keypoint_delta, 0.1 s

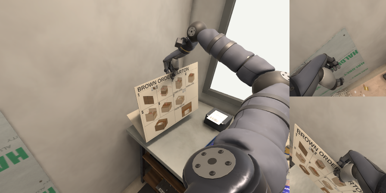R 129 279 614, 9 99 -9, -74 12 66, 0, tips 15 39 124, 20 53 125, 5 51 124, -13 47 121, -27 53 109. L -419 211 92, 0 100 0, 69 0 -73, 30, tips 15 -24 125, 21 -70 125, 4 -70 125, -12 -70 122, -27 -72 109. Base. Head -51 33. Camera 1410, 0 54 84, 100 0 0

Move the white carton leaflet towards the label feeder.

R506519518505499501497500505t500524489i500485493m500497499r501497499l500501500 L500500499497500504503500498t500500500i500500500m500500500r500500500l500500500
